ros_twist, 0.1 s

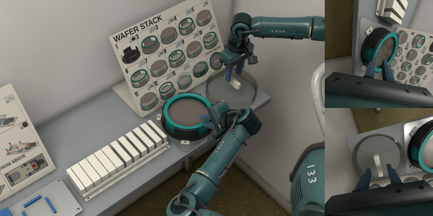R 520 -366 973, 1 1 -100, 24 97 1, 44. L 485 -144 962, 72 -19 -66, 64 -18 75, 18. Base. Camera 83 564 1920, 42 -52 -74, -79 -61 -2

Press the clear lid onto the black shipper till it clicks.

right_twist: {linear: {x: 0.000, y: 0.000, z: 0.000}, angular: {x: 0.00, y: 0.00, z: 0.00}}
right_gripper: {position: 0.044}
left_twist: {linear: {x: -0.121, y: 0.106, z: 0.123}, angular: {x: 0.00, y: 0.00, z: 0.00}}
left_gripper: {position: 0.018}
cmd_vel: {linear: {x: 0.000, y: 0.000}, angular: {z: 0.00}}
